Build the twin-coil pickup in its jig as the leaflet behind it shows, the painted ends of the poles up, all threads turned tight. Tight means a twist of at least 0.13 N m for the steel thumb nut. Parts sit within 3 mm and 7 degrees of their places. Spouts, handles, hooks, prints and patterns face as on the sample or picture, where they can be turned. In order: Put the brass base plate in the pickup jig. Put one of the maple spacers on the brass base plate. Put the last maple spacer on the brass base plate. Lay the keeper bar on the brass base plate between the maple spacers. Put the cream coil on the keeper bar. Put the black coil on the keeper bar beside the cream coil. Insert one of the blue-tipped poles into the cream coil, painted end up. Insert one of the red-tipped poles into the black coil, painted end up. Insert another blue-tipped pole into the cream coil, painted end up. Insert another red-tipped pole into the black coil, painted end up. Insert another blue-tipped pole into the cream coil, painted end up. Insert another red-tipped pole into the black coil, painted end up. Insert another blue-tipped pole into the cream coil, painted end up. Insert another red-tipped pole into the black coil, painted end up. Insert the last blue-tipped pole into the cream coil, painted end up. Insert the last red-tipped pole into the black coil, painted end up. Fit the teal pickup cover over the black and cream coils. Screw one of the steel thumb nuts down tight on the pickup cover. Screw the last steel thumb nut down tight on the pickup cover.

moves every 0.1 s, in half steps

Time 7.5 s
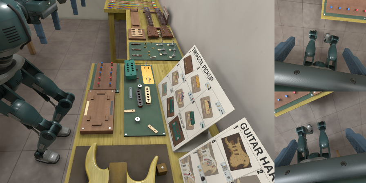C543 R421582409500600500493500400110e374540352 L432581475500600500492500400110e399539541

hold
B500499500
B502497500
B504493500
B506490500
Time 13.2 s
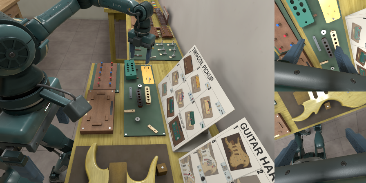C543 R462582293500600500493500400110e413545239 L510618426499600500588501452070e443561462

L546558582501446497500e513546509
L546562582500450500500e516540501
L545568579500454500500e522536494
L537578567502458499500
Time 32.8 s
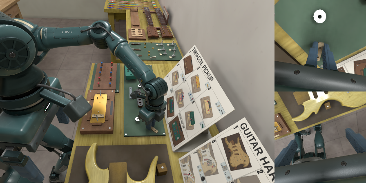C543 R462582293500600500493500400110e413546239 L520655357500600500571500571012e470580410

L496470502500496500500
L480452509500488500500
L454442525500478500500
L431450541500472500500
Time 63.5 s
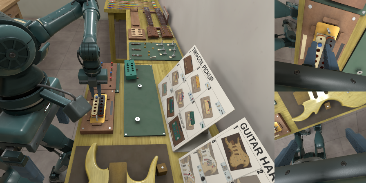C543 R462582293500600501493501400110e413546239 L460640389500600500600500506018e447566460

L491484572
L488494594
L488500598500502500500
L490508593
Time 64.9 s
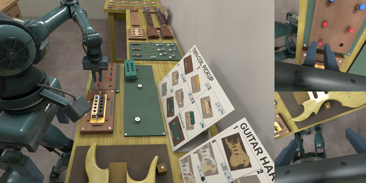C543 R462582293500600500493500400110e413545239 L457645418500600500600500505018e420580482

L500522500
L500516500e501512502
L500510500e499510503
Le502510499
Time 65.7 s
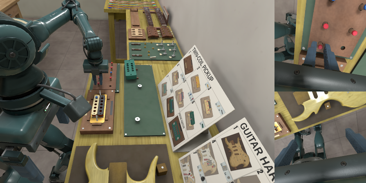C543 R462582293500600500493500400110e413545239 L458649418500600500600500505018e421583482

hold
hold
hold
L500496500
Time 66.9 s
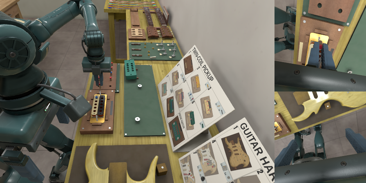C543 R462582293500600500493500400110e413546239 L463634398500600500600500505008e439569469

L523518430e558482440
L513528461
L505522487
hold
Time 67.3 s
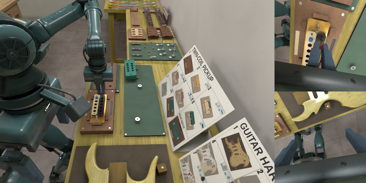C543 R462582293500600500493500400110e413545239 L467638388500600500600500505008e448567460

L500500500
hold
L500500500
L500504500
L499508498
L499510498
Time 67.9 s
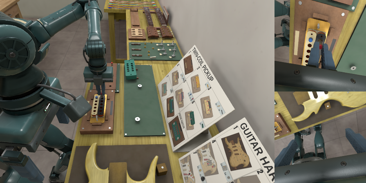C543 R462582293500600500493500400110e413545239 L467638388500600500600500505008e448567460

L500510500
L500516500
L500522500
L500518500
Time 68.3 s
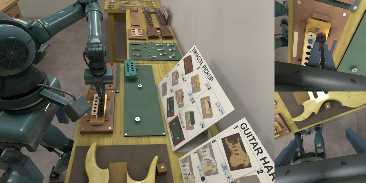C543 R462582293500600500493500400110e413545239 L467641388501600500600499505008e449569459

hold
hold
hold
L500518500
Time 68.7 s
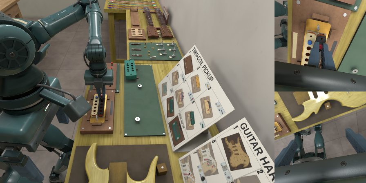C543 R462582293500600500493500400110e413545239 L467642388501600500600499505008e449569459

L500528500
L500526500
L500516500
hold
L500512500
L500508500
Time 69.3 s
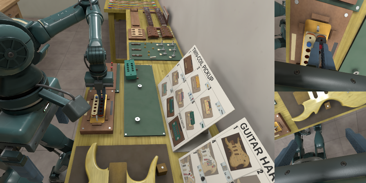C543 R462582293500600500493500400110e413545239 L467644388501600500600499505008e450570459

L500502500
L498500501
hold
hold
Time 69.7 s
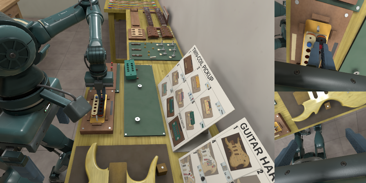C543 R462582293500600501493500400110e413546239 L466644388501600500600499505008e450570459

hold
L500500500501500502510
hold
hold
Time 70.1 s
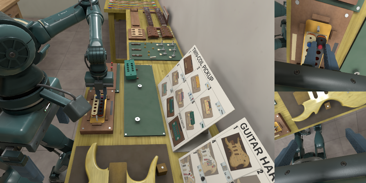C543 R462582293500600500493500400110e413545239 L466644388500600500600500505018e450570459

hold
L500498500
L500482500
L499466507
L492468541e460492538
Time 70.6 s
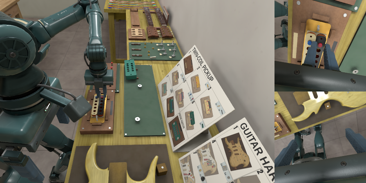C543 R462582293500600500493500400110e413545239 L466641388500600500600500505018e449569460

L484482576e434508568
L480494600e414524581
L479500602
L479502602
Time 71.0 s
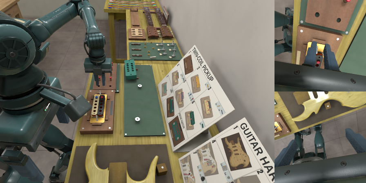C543 R462582294500600501493501400110e413546239 L463638406500600500600500505018e433573475

L479502602
L479502602
L479502602501500502500
L481508599
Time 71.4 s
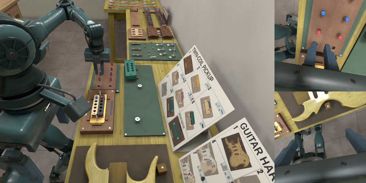C543 R462582293500600501493501400110e413546239 L459639427500600499600500505018e411585486

L482518590
L488530560
L494534531
L500522509
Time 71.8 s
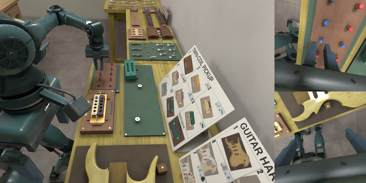C543 R462582293500600501493501400110e413546239 L456644441500600500600500505018e398593488

L501508502
hold
hold
L502512499
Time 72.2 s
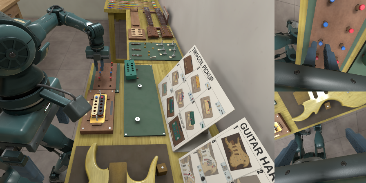C543 R462582293500600500493500400110e413546239 L456645441500600500600500505018e398593488

L502524499500502500500
L500524500
L500516500
hold
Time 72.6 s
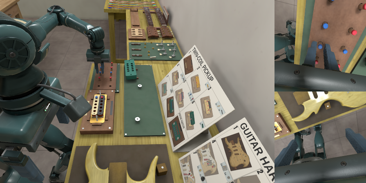C543 R462582293500600500493500400110e413546239 L457649441500600500600500504018e398593488

L500502500
hold
hold
L500500500498500501483
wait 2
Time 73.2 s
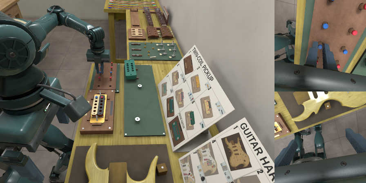C543 R462582293500600500493500400110e413546239 L457649441499600499600501504010e398593488

hold
hold
hold
L500488500
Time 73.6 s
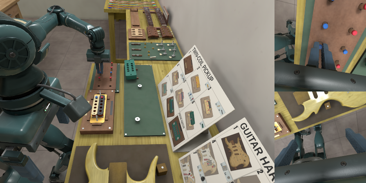C543 R462582293500600500493500400110e413546239 L457649441499600499600501504008e398593488

L499468498
L502446481
L504432452
L506438422500500500500
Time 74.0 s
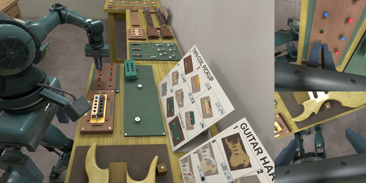C543 R462582294500600500493500400110e413546239 L457638434500600499600500504008e402591487

L508462402e589438479
L509484390e601426467
L510494388499498498500
L509500386
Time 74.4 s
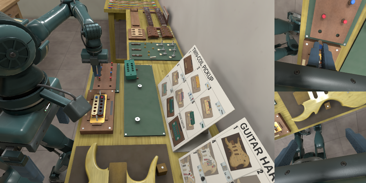C543 R462582293500600500493500400110e413546239 L459634412500600500600500505008e422577481

L509500384
L510500383
L511500385e594454407
L510508405
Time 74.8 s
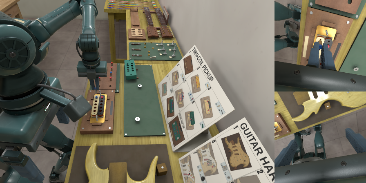C543 R462582293500600500493500400110e413546239 L460634389500600500600500505008e443566464

L507518438
L504522470
L502512490
hold
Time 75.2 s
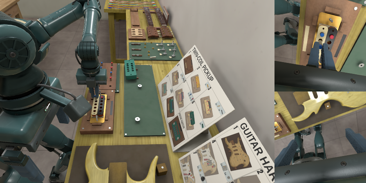C543 R462582293500600500493500400110e413546239 L461637383500600499600500505008e450565456

hold
L500504500502500499500
L500508500
L500510500
L500512500
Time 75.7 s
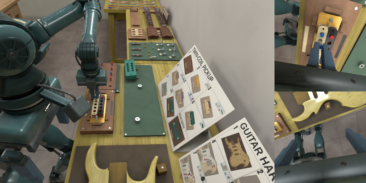C543 R462582293500600500493500400110e413546239 L461639383500600500600500505008e451565455

L500518500
L500522500
L500518500
hold
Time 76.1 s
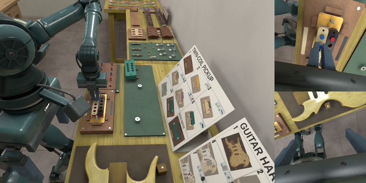C543 R462582293500600500493500400110e413546239 L461641383500600500600500505008e452567455

hold
hold
L500518500
L500528500
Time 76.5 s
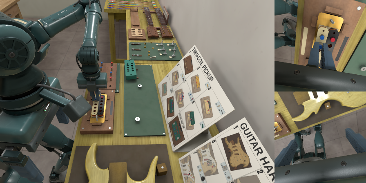C543 R462582293500600500493500400110e413546239 L461642383500600500600500505008e452567455

L500526500
L500516500
hold
L500514500
L500508500
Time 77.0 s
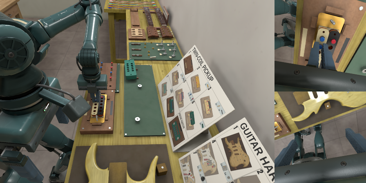C543 R462582293500600500493500400110e413546239 L461644383500600500600500505008e452568455

L500502500
L500500500
hold
hold
L500500500500500500510
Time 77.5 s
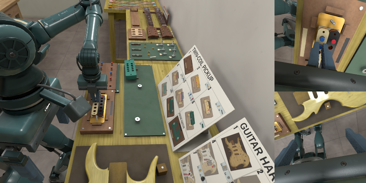C543 R462582293500600501493501400110e413546239 L461644383500600500600500505008e452568455

hold
hold
hold
L500488500
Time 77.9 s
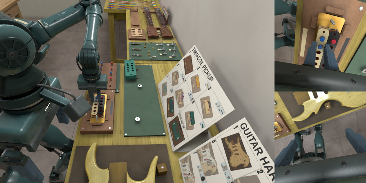C543 R462582293500600500493500400110e413546239 L461644383500600500600500505018e452568455

L501470502e489480505
L498462525
L495474566
L489490597
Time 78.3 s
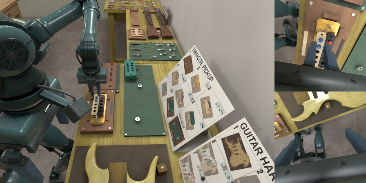C543 R462582293500600501493501400110e413546239 L460639386500600500600500505018e446566461

L491498610
L491500610
L489502611
L490506608
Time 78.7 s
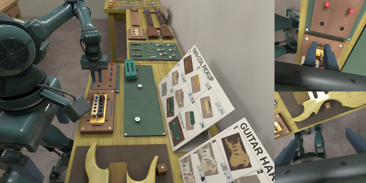C543 R462582293500600501493501400110e413546239 L459638412501600499600499505018e425577479

L492514607501502502500
L493524585
L495536551
L498534521
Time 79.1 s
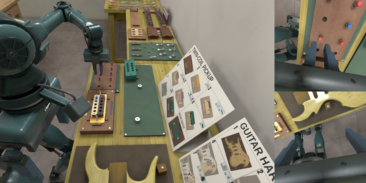C543 R462582294500600501493501400110e413546239 L457642429500600499600500504018e408587486

L501518506
hold
hold
hold
L502512499
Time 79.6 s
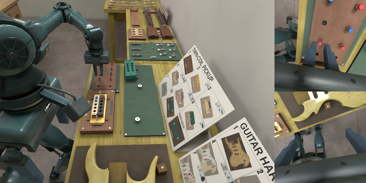C543 R462582293500600500493500400110e413546239 L457645429500600500600500504018e408588486

L499524498
L499524498
L500516500
L500508500
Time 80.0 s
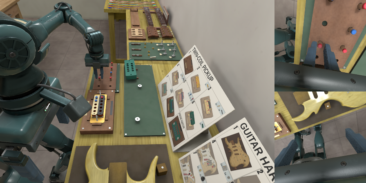C543 R462582293500600500493500400110e413546239 L457649429500600500600500504018e408588486

hold
hold
L500500500500498500483
hold
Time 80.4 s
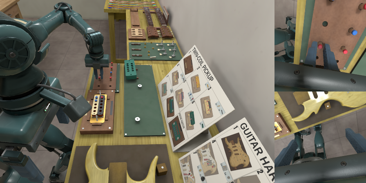C543 R462582293500600500493500400110e413546239 L457649429500600500600500505016e408588486

L500500500500500500500
hold
L500496500
L500476500
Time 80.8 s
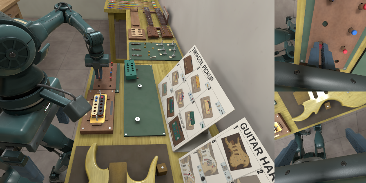C543 R462582293500600500493500400110e413546239 L457649429500600500600500505008e408588486

L501454493
L507436468e533464490
L514432439500500500500
L522446413
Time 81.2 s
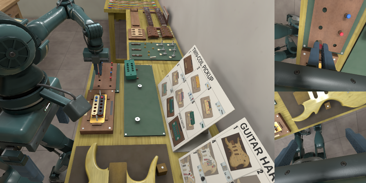C543 R462582294500600500493500400110e413546239 L459637423500600500600500505008e415582484

L522472395
L524490390
L525498387
L525502387499498498500e597454409
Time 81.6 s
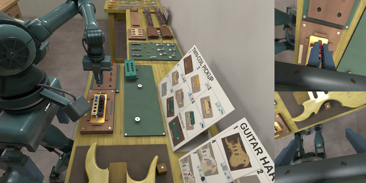C543 R462582293500600500493500400110e413546239 L464634398499600500600500505008e437569470

L523506393e583462412
L517516422e559482431
L512526455e536502459
L505522482e517506484
